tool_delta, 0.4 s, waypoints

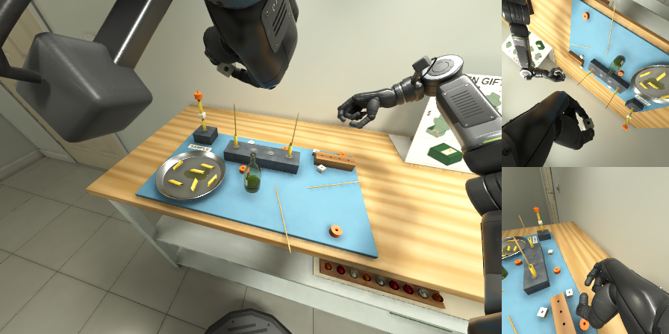R 309 273 478, -48 84 -27, -50 -1 87, 6, tips 18 32 107, 18 62 108, 6 44 74, -10 40 66, -21 39 60. L -31 61 261, -47 31 83, -79 -57 -23, 7, tips 15 -32 124, 15 -64 125, 7 -44 70, -10 -40 62, -21 -40 57. Base. Head -8 35. Camera 408, 1 70 72, 100 -2 0

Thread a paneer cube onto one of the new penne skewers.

R500500500500500500501t500500500i500500500m500500500r500500500l500500500 L492499504498514480496t500497499i500503500m500500500r500500500l500500500 B500500500
